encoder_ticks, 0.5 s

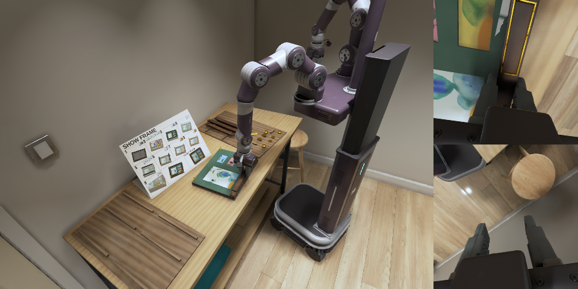R joints 18 -4 32 121 1 32 -98, 313 -267 317, 1 0 -100, 98 -18 1, 50. L joints 74 49 42 84 -3 5 -140, 149 512 43, 0 0 -100, -93 -36 0, 24. Torso joints 845. Base. Camera -460 1101 870, 65 -47 -60, -64 -77 -9
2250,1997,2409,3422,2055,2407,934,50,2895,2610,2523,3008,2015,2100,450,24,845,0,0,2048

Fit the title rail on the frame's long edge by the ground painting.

2249,1997,2409,3422,2055,2407,934,50,2898,2616,2522,3004,2015,2098,447,14,845,0,0,2048
